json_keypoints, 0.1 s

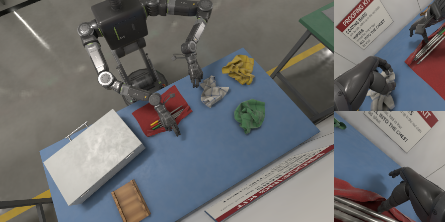R 733 -17 888, 38 2 -93, 92 7 38, 96, tips 16 -10 124, 24 103 125, 6 104 125, -10 40 66, -22 39 60. L 556 225 968, 25 -4 -97, -95 16 -26, 30, tips 15 -25 124, 24 -69 125, 6 -69 126, -10 -40 66, -22 -39 60. Base. Camera 1054 -152 2019, -36 12 -92, 46 88 -6
{"right": {"points": [687.8, -19.6, 999.0, 679.3, -20.7, 866.0, 786.5, -13.0, 909.8], "thumb": [15.5, -10.0, 123.7], "index": [23.6, 103.3, 125.1], "middle": [6.4, 104.4, 125.4], "ring": [-10.3, 39.7, 65.8], "little": [-21.6, 38.9, 59.6]}, "left": {"points": [525.6, 230.7, 1084.2, 532.1, 229.3, 961.8, 579.6, 221.5, 974.6], "thumb": [15.1, -24.7, 124.3], "index": [23.6, -69.5, 125.1], "middle": [6.4, -69.4, 125.5], "ring": [-10.2, -40.1, 66.2], "little": [-21.6, -39.1, 60.0]}, "base": [0.0, 0.0, 0.000]}

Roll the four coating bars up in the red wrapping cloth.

{"right": {"points": [676.0, -19.5, 998.8, 667.2, -20.8, 865.8, 774.5, -13.0, 909.3], "thumb": [15.4, -10.9, 123.6], "index": [23.7, 104.3, 125.1], "middle": [6.5, 104.2, 125.4], "ring": [-10.4, 39.8, 65.8], "little": [-20.6, 38.9, 59.7]}, "left": {"points": [525.7, 230.9, 1084.0, 532.2, 229.5, 961.7, 579.7, 221.7, 974.4], "thumb": [15.0, -24.4, 124.3], "index": [23.6, -69.7, 125.2], "middle": [6.3, -69.4, 126.0], "ring": [-10.3, -40.9, 65.9], "little": [-21.2, -39.8, 59.6]}, "base": [-0.1, 0.0, 0.000]}
